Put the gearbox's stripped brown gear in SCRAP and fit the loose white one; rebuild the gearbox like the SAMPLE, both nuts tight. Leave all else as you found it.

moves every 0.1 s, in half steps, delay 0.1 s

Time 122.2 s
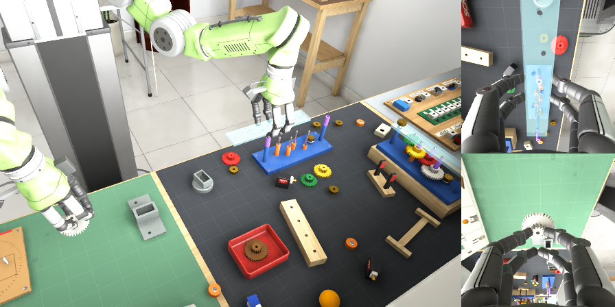C543 R436636350524596514451500587014t519485646i518516646m482506643r482492644e378594403 L534634423500600500451500587038t519526646i518473646m482473645r482527645e471592460

Rt500510496i500486495r500506498 B500568499
Rm500495498 B500568500
B500566500
B500565500
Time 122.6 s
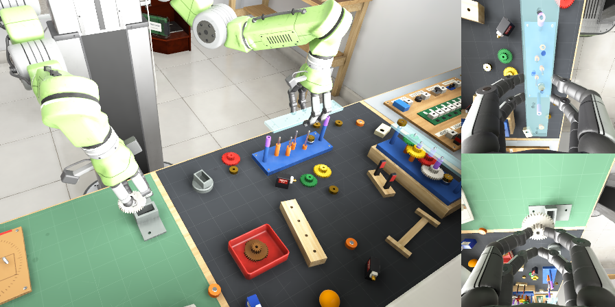C543 R462636365524596513451500587014t519486646i518516646m482506643r482493643e403594417 L560634438500600500451500587038t519526646i518473646m482473645r482527645e496592475

B500565500
Rt500508497i500487495m500496498r500503498 B500563500
B500561499
B500558499
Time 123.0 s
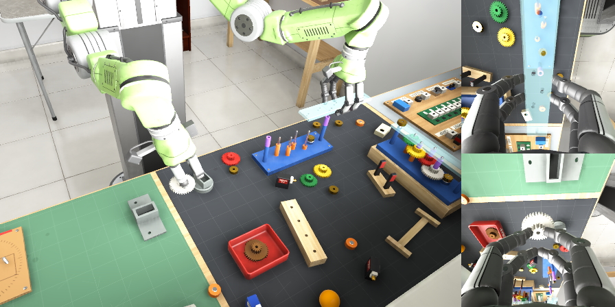C543 R486636379524596513451500587014t519486646i518516646m482506643r482493643e427594431 L584634451499600500451500587038t519526646i518473646m482473645r482527645e520592489

B500555500
B500552500
Rt500509496i500486495m500495498r500505498 B500549500
B500544500
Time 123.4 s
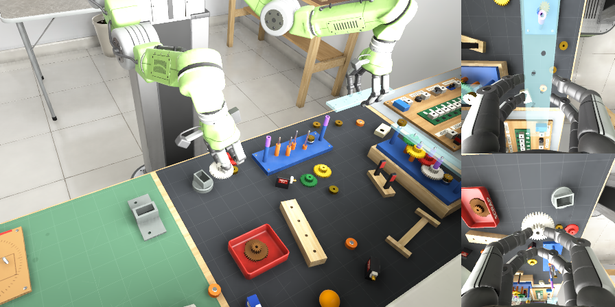C543 R507636391524596513451500587014t519485646i518516646m482505643r482493643e448594443 L605634463499600500451500587038t519526646i518473646m482473645r482527645e541592501

B500540500
Rt500510496i500485494r500506498 B501536500
Rm500494497 B501531500
B500526500
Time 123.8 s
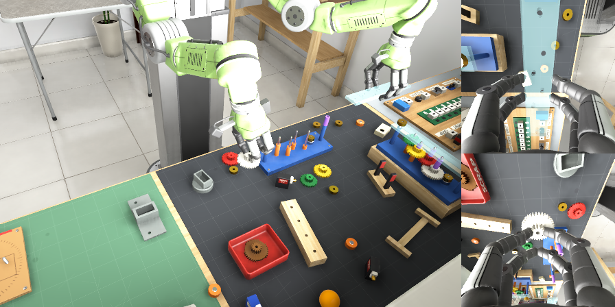C543 R523636400524596513451500587014t519486646i518515646m482505643r482493643e464594452 L621634472499600500451500587038t519526646i518473646m482473645r482527645e557592510

B500521500
B500516500
B500510500
Ri500486495m500495498r500505498 B500505500
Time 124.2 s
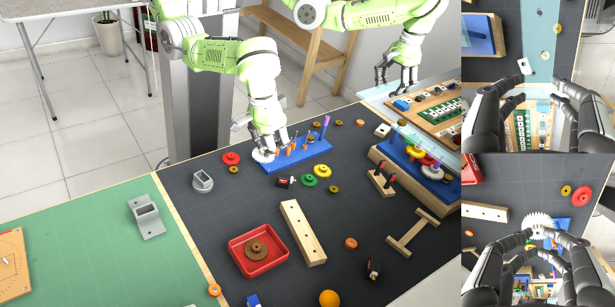C543 R532636405524596513451500587014t519486646i518515646m482505643r482493643e473594457 L630634477499600500451500587038t519526646i518473646m482473645r482527645e566592515

hold
hold
hold
hold
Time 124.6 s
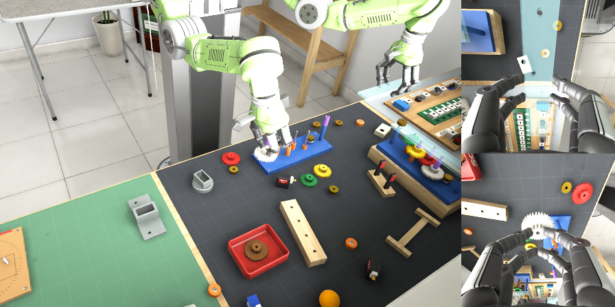C543 R532636405524596513451500587014t519486646i518515646m482505643r482493643e473594458 L630634477500600500451500587038t519526646i518473646m482473645r482527645e566592515

Rt500509497m500496498r500504498
hold
Ri500487495
Rt500508497i500488496m500497499r500503499
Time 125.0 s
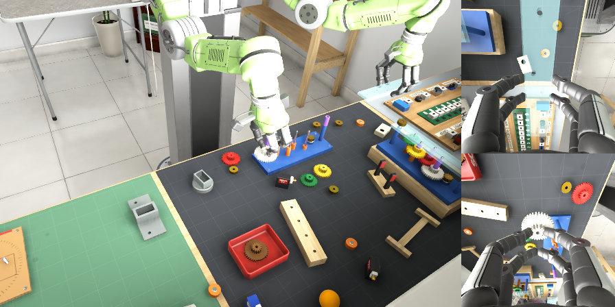C543 R532636405524596513451500587014t519485646i518515646m482505643r482493643e473594458 L630634477499600500451500587038t519526646i518473646m482473645r482527645e566592515

Ri500489496m500498499r500502499
Rt500507497i500490496m500499499
R500482502i500491497m500499500r500501500
R505462505
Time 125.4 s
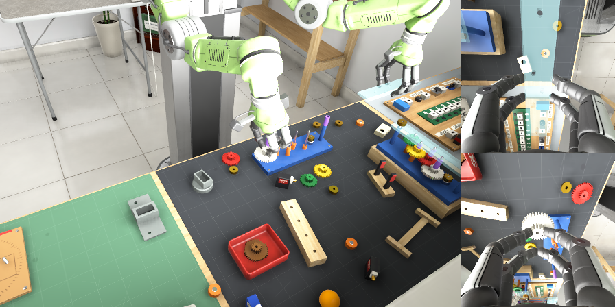C543 R532636405524596513451500587014t519485646i518515646m482506643r482493643e473594458 L630634477500600500451500587038t519526646i518473646m482473645r482527645e566592515

R521466515i500489496m500497499r500502499
R541486527
R565506537m500498499
R581520547i500490496
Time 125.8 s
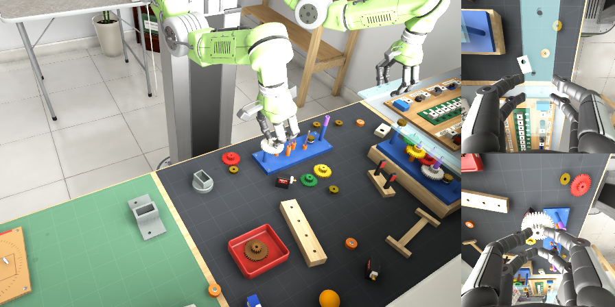C543 R537630408524596513451500587014t519485646i518515646m482506644r482492644e476592457 L630634477500600500451500587038t519526646i518473646m482473645r482527645e566592515

R588526552
R590528553
R588528554t500508497i500489496m500497499r500503499
R588528552
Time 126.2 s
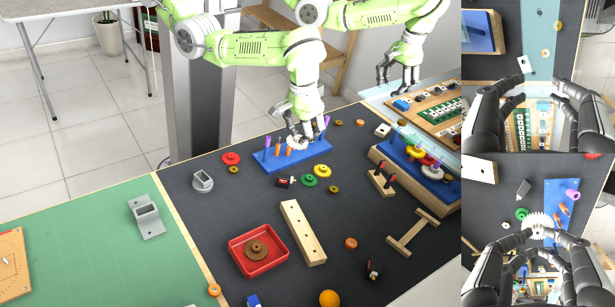C543 R558637420523596514451500587014t519485646i518515646m482506644r482492644e486593458 L630634477500600500451500587038t519526646i518473646m482473645r482527645e566592515

R572522542
R552516532
R530508519
Rm500498499r500502499
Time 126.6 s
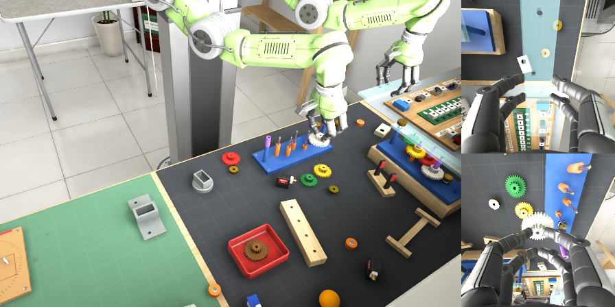C543 R572641428523596514451500587014t519485646i518515646m482506644r482492644e492592459 L630634477500600500451500587038t519526646i518473646m482473645r482527645e566592515

hold
hold
hold
hold
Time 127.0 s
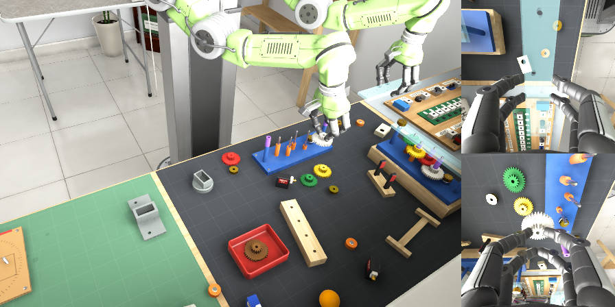C543 R573641428524596513451500587014t519485646i518515646m482506644r482492644e492592459 L630634477500600500451500587038t519526646i518473646m482473645r482527645e566592515

hold
hold
R496500501
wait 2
R489500516
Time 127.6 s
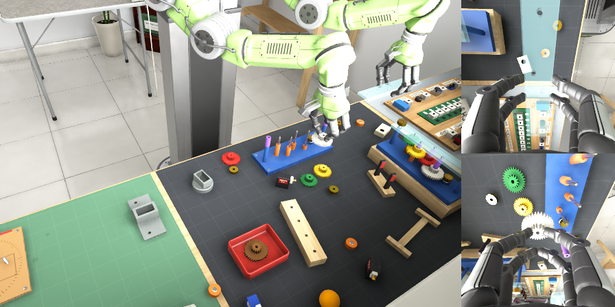C543 R573642428524596513451500587014t519485646i518515646m482506644r482492644e492592459 L630634477500600500451500587038t519526646i518473646m482473645r482527645e566592515

R479500532
R475500541500498500500
R475500541
R478502536
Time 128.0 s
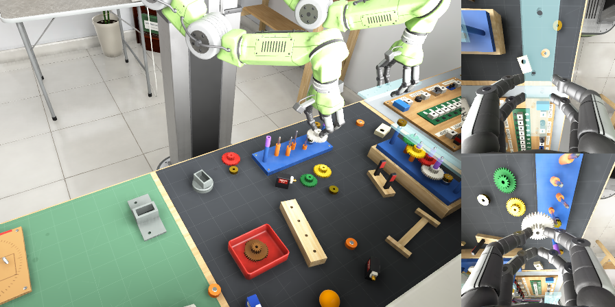C543 R570642434524596513450500587014t519485646i518515646m482506644r482492644e488594462 L630634477499600500451500587038t519526646i518473646m482473645r482527645e566592515

R481502530
R489502516
R495502505
R498508500
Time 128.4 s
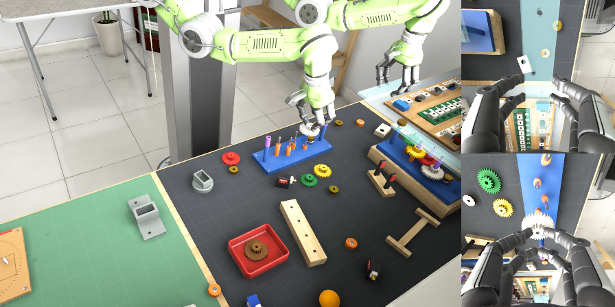C543 R567643440524596513450500587014t519485646i518515646m482506644r482492644e484596466 L630634477499600500451500587038t519526646i518473646m482473645r482527645e566592515

R498516500
R498532500
R496548501
R496556501
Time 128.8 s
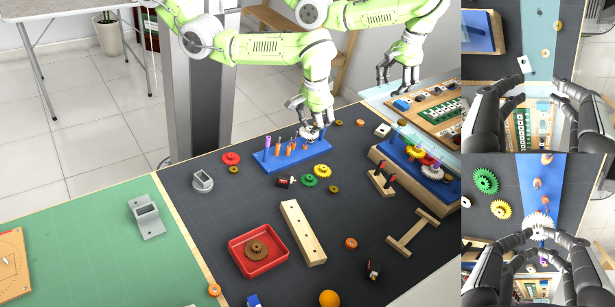C543 R567648440524596514450500587014t519485646i518515646m482506644r482492644e483598466 L630634477500600500451500587038t519526646i518473646m482473645r482527645e566592515

R496554501t500506498i500492497
R496536501t500502499i500497499m500499500r500501500
R496516501t500499500i500501500m500501500r500499500
Rt500499500i500501500m500502500r500498500
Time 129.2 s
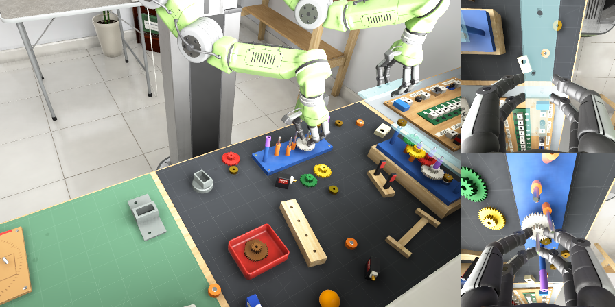C543 R567657440524596514450500587015t518485646i518516646m482506644r482492644e483599466 L630634477500600500451500587038t519526646i518473646m482473645r482527645e566592515

Rt500498500i500502500m500502500r500498500
R498500500t500498500i500502500m500503500r500497500
Rt500494500i500506500m500508501r500493501
Rt500491500i500509500m500513502r500489502
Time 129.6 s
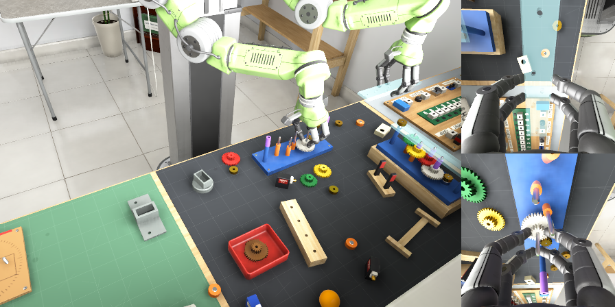C543 R567658440524596514450500587019t518483646i518518646m482509644r482489644e483600466 L630634477500600500451500587038t519526646i518473646m482473645r482527645e566592515

Rt500491500i500510500m500512502r500490502
Rt500494500i500508500r500493501
Rt500499500i500502500m500505501r500496501
Rt500503500i500498500
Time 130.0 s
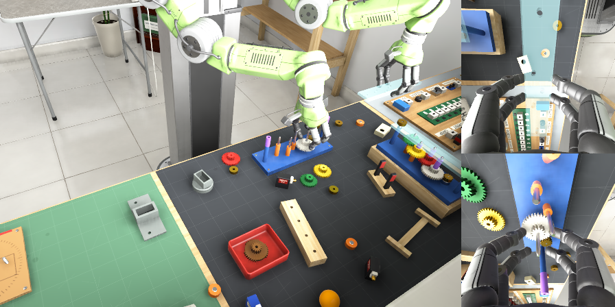C543 R567658440524596514450500587037t518473646i518527646m482521646r482479646e483600466 L630634477499600500451500587038t519526646i518473646m482473645r482527645e566592515

R498490500i500496500
R498468500r500499500
R496444501
R494424501
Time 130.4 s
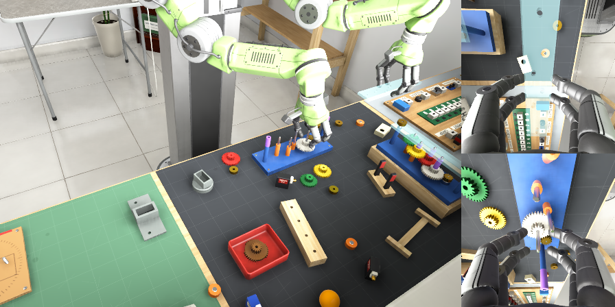C543 R567655440524596514450500587032t518476646i518524646m482523646r482477646e483599466 L630634477499600500451500587038t519526646i518473646m482473645r482527645e566592515

R486422498500496502500
R467442496499490504500
R444468491495482507500
R416490486493474509500
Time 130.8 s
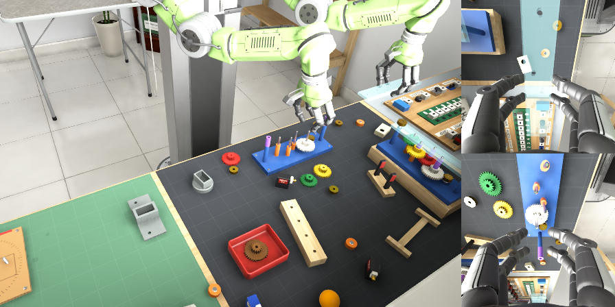C543 R563641440523596513448500585031t518476646i518524646m482523646r482477646e482596466 L630634478499600500451500587038t519526646i518473646m482473645r482527645e566592515

R400500485492468512500
R394504484490466514500
R392506484490466514500e453510522
R392506484490466512500e450512527
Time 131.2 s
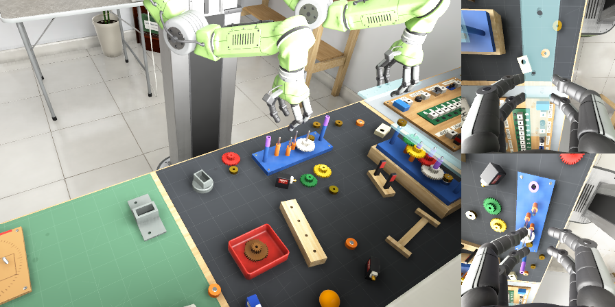C543 R544640436513599511430501572031t518476646i518524646m482523646r482477646e472596470 L630634477499600500451500587038t519526646i518473646m482473645r482527645e566592515

R392508484488468512500e449514531 Le502498500
R394516484488468510500
R404532486490470510500
R427554490491478508500
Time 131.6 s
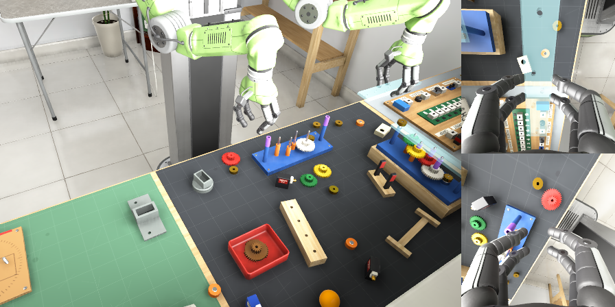C543 R521642432504600504415501553031t518476646i518524646m482523646r482477646e461600477 L630634477499600500451500587038t519526646i518473646m482473645r482527645e566592515

R452568494495486505500
R475560498496492503500
R492540499
R496520501
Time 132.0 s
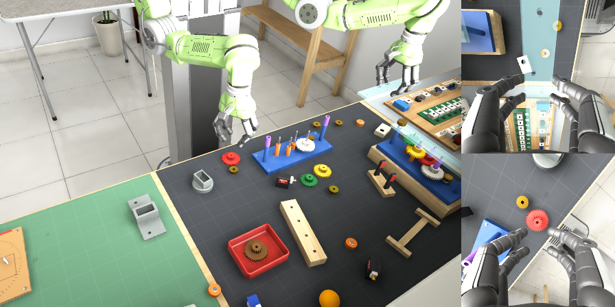C543 R510655431500600500409500542031t518476646i518524646m482523646r482477646e454605483 L630634477500600500451500587038t519526646i518473646m482473645r482527645e566592515

hold
hold
hold
hold
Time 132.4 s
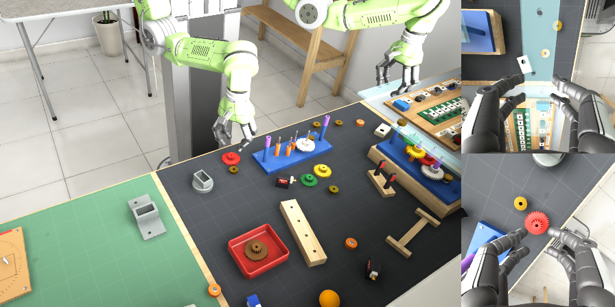C543 R510657431500600500409500542031t518476646i518524646m482523646r482477646e454605483 L630634477500600500451500587038t519526646i518473646m482473645r482527645e566592515

R500516500
R502532498
R502536498
R500532500t500502500i500498500m500498500r500502500
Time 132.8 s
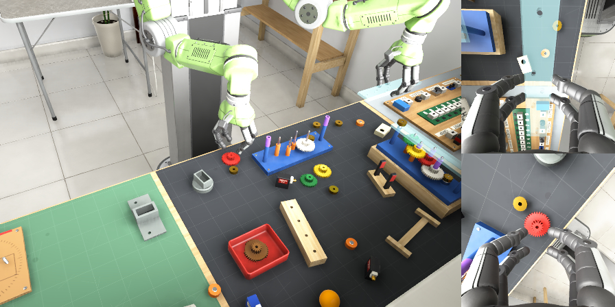C543 R510660430500600500409500542031t518476646i518524646m482523646r482477646e454606483 L630634477500600500451500587038t519526646i518473646m482473645r482527645e566592515

R498522502t500508500i500493500m500496500r500504500
R496512503t500507500i500491500m500496500
Ri500496500m500496500r500504500
Rt500504500i500496500m500496500r500504500
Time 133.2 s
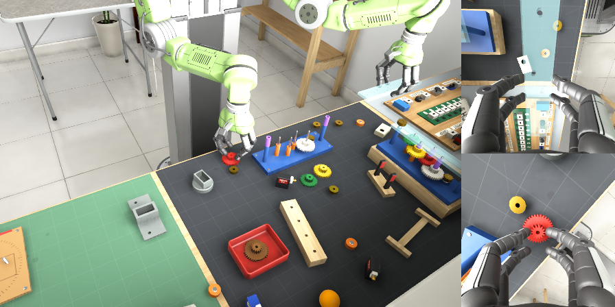C543 R510666430500600500409500542018t518483646i518517646m482520646r482480646e454607483 L630634477500600500451500587038t519526646i518473646m482473645r482527645e566592515

Rt500503500m500496500r500504500
Rt500499500i500501500m500496500r500504500
R498496500t500503498i500494498m500495498r500504498
R498472500t500508497i500488495m500490496r500510496
